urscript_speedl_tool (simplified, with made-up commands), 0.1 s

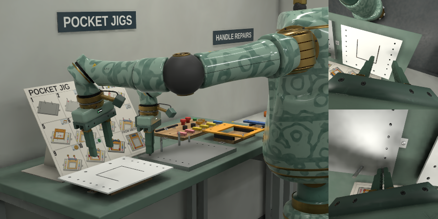R -56 444 1615, 0 100 0, -30 0 -95, 6. L -173 345 1287, 13 98 16, -62 21 -76, 50. Base. Camera 479, 0 19 98, 100 2 0

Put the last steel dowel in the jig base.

right: speedl(in_tool([0.000, 0.000, 0.000, 0.00, 0.00, 0.00]), a=5)
right: rq_move(254)
left: speedl(in_tool([0.000, 0.000, 0.000, 0.00, 0.00, 0.00]), a=5)
left: rq_move(139)
set_base([0.000, 0.000, 0.00])
